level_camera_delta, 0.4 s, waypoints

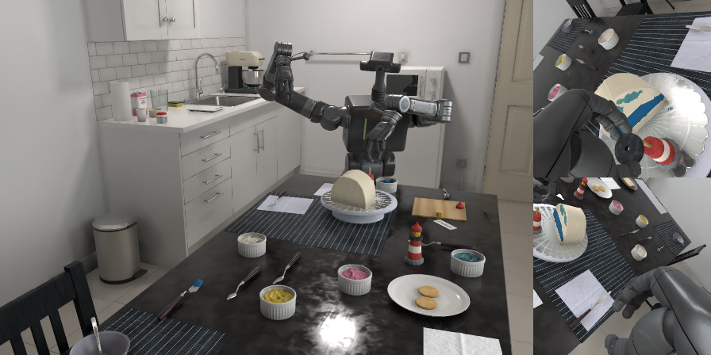R 87 270 2000, 0 100 0, 3 0 -100, 27, tips 15 26 125, 24 68 125, 6 68 125, -10 40 66, -21 39 59. L 396 458 1717, 1 100 1, 78 -1 63, 32, tips 15 -21 124, 23 -68 125, 6 -69 126, -10 -41 57, -22 -41 52. Base. Camera 664, 0 29 96, 100 2 0

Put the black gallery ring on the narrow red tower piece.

R501500500500500500501t500499500i500500500m500499500r500500499l500500499 L488509500499500500485t501490498i500504499m501506498r500498499l501501500 B500500500
